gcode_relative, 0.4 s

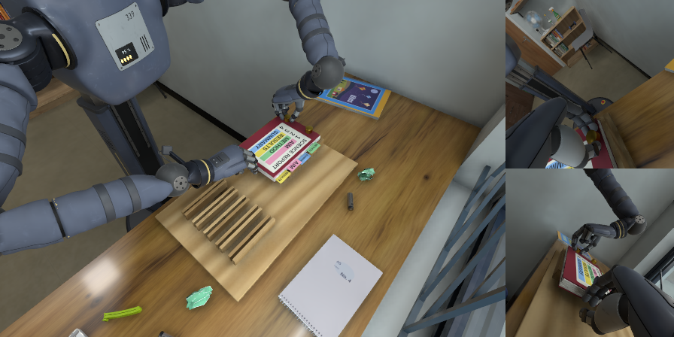R 444 -28 46, 20 46 -87, 34 80 50, 8, tips 15 35 124, 21 58 125, 4 58 125, -12 59 122, -28 61 109. L 471 192 70, 0 -1 -100, 98 -17 0, 13, tips 16 -32 124, 23 -60 124, 6 -60 125, -10 -43 56, -22 -42 51. Camera 714 -414 630, -33 53 -78, 87 50 -3

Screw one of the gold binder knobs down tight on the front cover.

T1 G91 G1 X0.0 Y0.1 Z0.0
T2 G91 G1 X-0.7 Y-0.2 Z-0.3 A-0.3 B-0.1 C25.8 S21.1
T2 M100 (thumb) 1.1 16.3 4.1
T2 M100 (index) 0.7 -6.8 1.5
T2 M100 (middle) 0.3 -9.6 3.1
